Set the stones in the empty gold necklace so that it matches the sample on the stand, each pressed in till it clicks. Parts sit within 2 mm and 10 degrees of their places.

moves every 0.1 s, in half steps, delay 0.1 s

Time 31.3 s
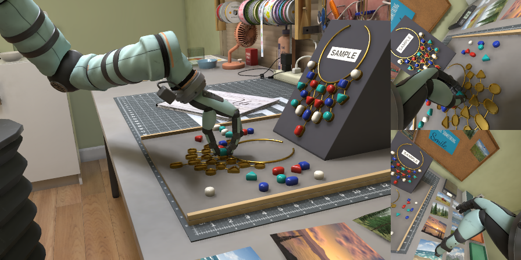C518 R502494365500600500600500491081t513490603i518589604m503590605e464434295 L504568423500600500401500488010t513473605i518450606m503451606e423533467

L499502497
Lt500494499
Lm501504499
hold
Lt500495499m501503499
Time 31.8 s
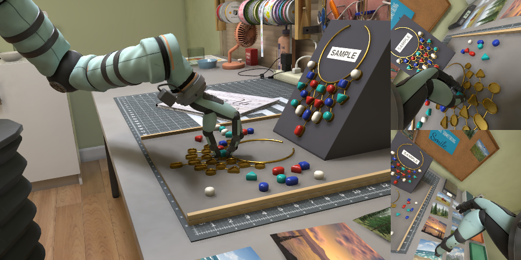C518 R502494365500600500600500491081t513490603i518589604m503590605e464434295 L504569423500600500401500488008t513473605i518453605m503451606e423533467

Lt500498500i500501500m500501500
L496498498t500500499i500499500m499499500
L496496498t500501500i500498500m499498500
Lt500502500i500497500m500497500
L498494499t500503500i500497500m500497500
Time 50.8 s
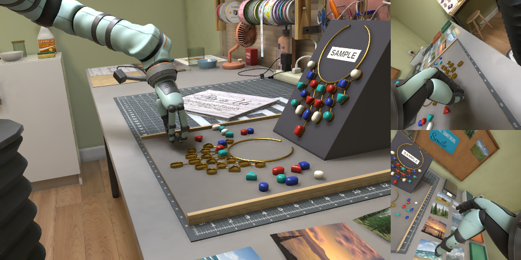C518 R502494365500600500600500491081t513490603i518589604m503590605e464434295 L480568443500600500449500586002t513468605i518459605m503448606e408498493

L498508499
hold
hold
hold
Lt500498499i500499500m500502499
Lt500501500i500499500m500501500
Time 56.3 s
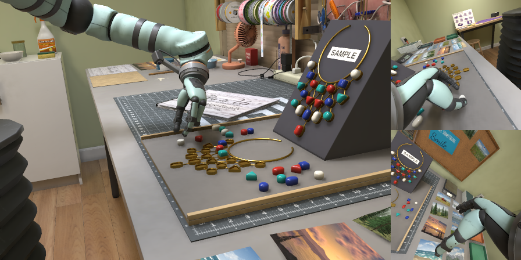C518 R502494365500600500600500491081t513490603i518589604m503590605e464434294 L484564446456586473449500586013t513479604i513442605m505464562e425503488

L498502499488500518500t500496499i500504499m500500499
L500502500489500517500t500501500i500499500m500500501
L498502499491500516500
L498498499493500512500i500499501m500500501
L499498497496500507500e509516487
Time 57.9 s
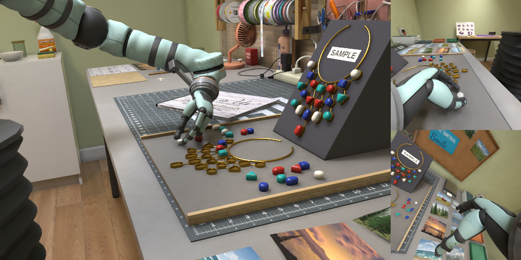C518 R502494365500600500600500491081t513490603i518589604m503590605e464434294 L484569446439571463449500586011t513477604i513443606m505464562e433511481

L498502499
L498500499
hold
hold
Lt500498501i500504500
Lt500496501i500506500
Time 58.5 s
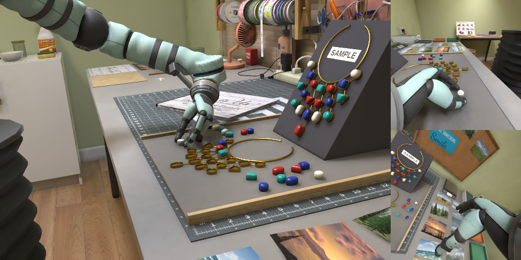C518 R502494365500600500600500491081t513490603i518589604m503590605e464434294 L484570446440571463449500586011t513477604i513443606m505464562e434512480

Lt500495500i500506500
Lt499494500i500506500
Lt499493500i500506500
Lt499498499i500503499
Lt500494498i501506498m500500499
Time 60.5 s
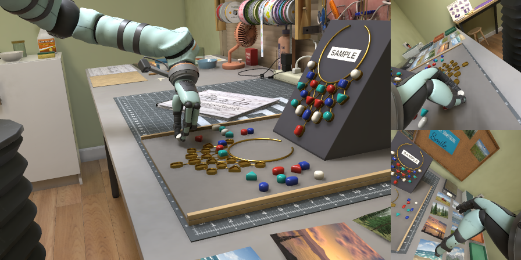C518 R502494365500600500600500491081t513490603i518589604m503590605e464434294 L483567446478597487449500586004t513473605i513450606m505463558e417505489

L493498496516500470500
L494498494518500471500
L494498494518500471500
L493498496516500470500
L493500496516500470500e461518492
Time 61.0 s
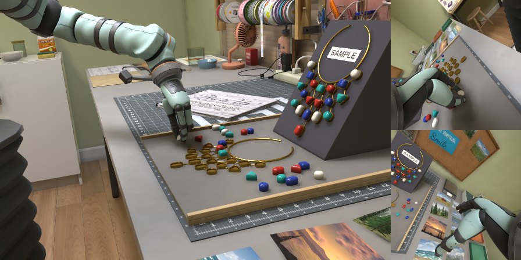C518 R502494365500600500600500491081t513490603i518589604m503590605e464434294 L483568445506600504449500586004t513473605i513450606m505463558e407504491

L493500496518500471500
L493500496518500471500
L494500494518500471500
L496500495517500468500
L493502496517500468500
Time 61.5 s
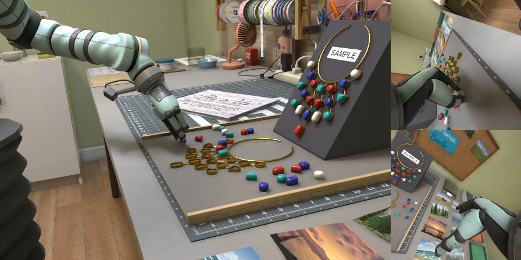C518 R502494365500600500600500491081t513490603i518589604m503590605e464434295 L483568445534592520449500586004t513473605i513450606m505463558e395510488

L493502496518500471500
L495500497518500471500
L495500497518500471500
L495500497514500478500
L496500498510498485500
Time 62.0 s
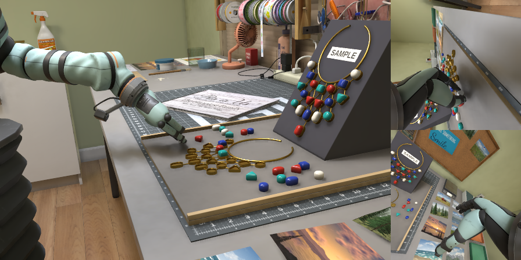C518 R502494365500600500600500491081t513490603i518589604m503590605e464434295 L482569445557575534449500586004t513473605i513450606m505463558e381521477

hold
L498500499502500496500
L498504499
L496506498
hold
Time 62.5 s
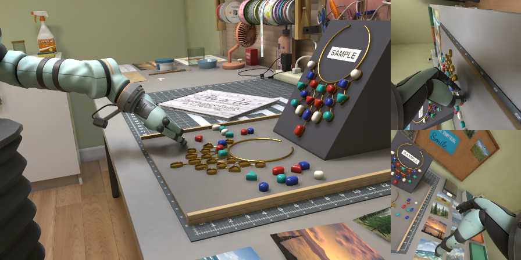C518 R502494365500600500600500491081t513490603i518589604m503590605e464434295 L483570445561571536448500586004t513473605i513450606m505463558e378525473

L498498499
Lt502493498
hold
L498498499t502495499i501505499
Lt500498500i500502500
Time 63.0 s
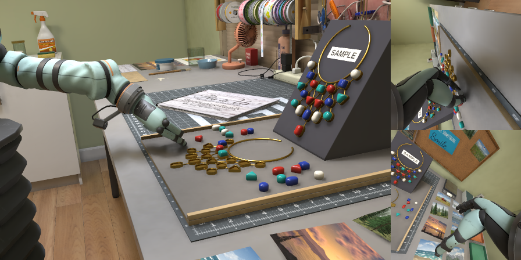C518 R502494365500600500600500491081t513490603i518589604m503590605e464434295 L482570445561571536448500586004t513473605i513450606m505463558e377525473

Lt500501500i500499500
Lt500502500
Lt500502500i500498500
Lt500503500i500498500
Lt500505500i499493500m500500501
Li499491499m500500502
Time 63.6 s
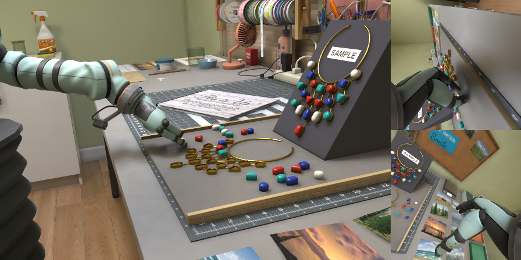C518 R502494365500600500600500491081t513490603i518589604m503590605e464434295 L482570445561571536448500586007t513476605i513449606m505463558e377525473

Lm500501503
Li500497500
Li500501500m500500502
L498490499
L498484499499500502500m500499501
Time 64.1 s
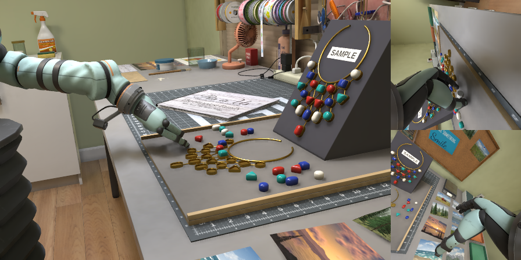C518 R502494365500600500600500491081t513490603i518589604m503590605e464434295 L482570445561571536448500586015t512480605i512440605m505464561e377525473

L498482499497500505500m500499501
L501484498494500511500
L502488501489500519500m500500501
L502490501484500525500
L502492501482500529500
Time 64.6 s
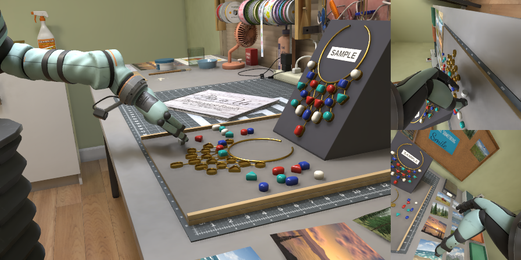C518 R502494365500600500600500491081t513490603i518589604m503590605e464434295 L483567445554578533448500586015t512480605i512442605m505463562e382520478

L504494502482500529500e551456540
L503494504484500530500
L501494503484502530500
L502494501482500529500
L504494502482500529500
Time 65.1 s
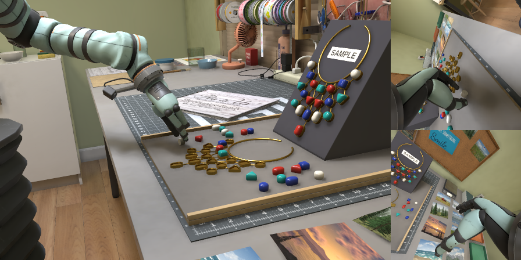C518 R502494365500600500600500491081t513490603i518589604m503590605e464434295 L483567446529594518449500586015t512480605i512442605m505464562e396507489

L503494504482500529500
L501494503482500529500
L502494501484500530500
L504496502484500530500
L504496502482500529500
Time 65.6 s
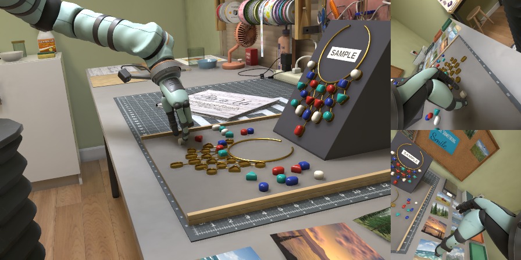C518 R502494365500600500600500491081t513490603i518589604m503590605e464434295 L483567446502600502449500586015t512480605i512442605m505464562e408500492

L502496501482500529500
L501496503482500529500
L501496503482500529500
L502498501484500530500
L502498501485500528500
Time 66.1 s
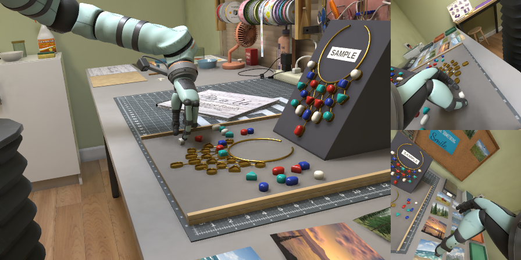C518 R502494365500600500600500491081t513490603i518589604m503590605e464434295 L483566447474595484449500586015t512480605i512442605m505464562e417502490

L504498502485500528500
L502498501484500530500
L501498503482500529500
L501500503483500527500
L500498500488500521500
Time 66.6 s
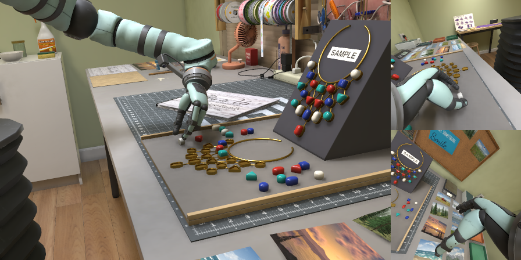C518 R502494365500600500600500491081t513490603i518589604m503590605e464434295 L483566447448580469449500586015t512480605i512442605m505464562e428507485

L499498497492500514500e520518484
L498498499496500507500
L498498499e503514490
L498498499
hold
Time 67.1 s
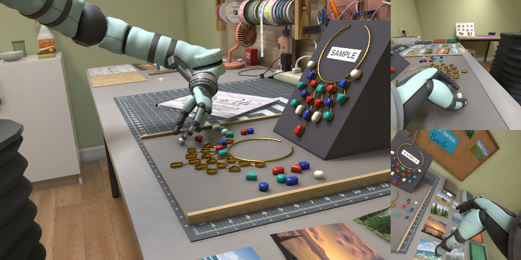C518 R502494365500600500600500491081t513490603i518589604m503590605e464434294 L484567448439571463449500586015t512480605i512442605m505464562e432511482

hold
hold
L502502496t500496499i500502500
L503506495t501493498i501505499m500500498
L503508495t500497499i500501500m499500500
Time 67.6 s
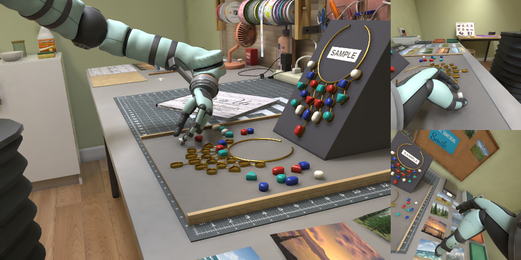C518 R502494365500600500600500491081t513490603i518589604m503590605e464434294 L484568447439571463449500586013t513478605i513443605m505464562e433511481

L500508496t500496499i500504499m500500499
L497506496m500500498
L499504497
Lt500503501i500498501m500500502
Lt500504501m500500502
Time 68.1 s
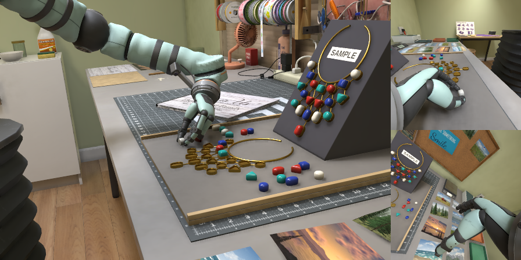C518 R502494365500600500600500491081t513490603i518589604m503590605e464434295 L485570447439571463449500586006t513474603i513447604m505464560e434513479

Lt500504501
Lt500504501m500500501
Lt499499501i500502500
Lt499496500i500505500
Lt499495500
L496498498t499494500i500505500
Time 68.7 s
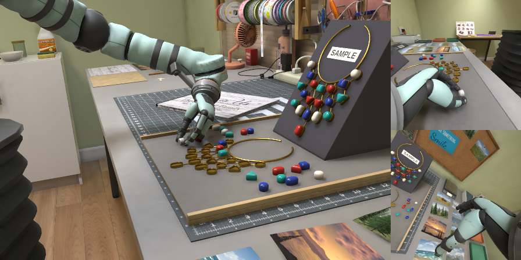C518 R502494365500600500600500491081t513490603i518589604m503590605e464434295 L485570447439571464449500586007t513476605i513447605m505464562e434513479

Lt499494500i500505500
Lt499498499i500502499
Lt500494498i501505498m500500499
Lm500500498
L496496498t500492498i501505499m500500497
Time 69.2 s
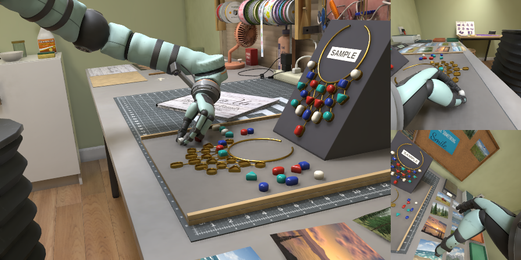C518 R502494365500600500600500491081t513490603i518589604m503590605e464434295 L485570447439571464449500586004t514474605i513450605m505464562e434513479

L497490496t499493498
L497482496m500500497
L496480498505500496500t500495499
L496482498509500489500
L496488498511500481500
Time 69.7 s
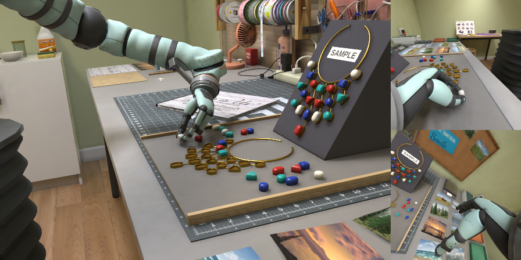C518 R502494365500600500600500491081t513490603i518589604m503590605e464434294 L485567447441573466449499586003t513473605i513449606m505464558e433511481

L495492497515500474500
L493494496515498472500
L493496496516500470500
L493496496518500471500
L494496494518500471500
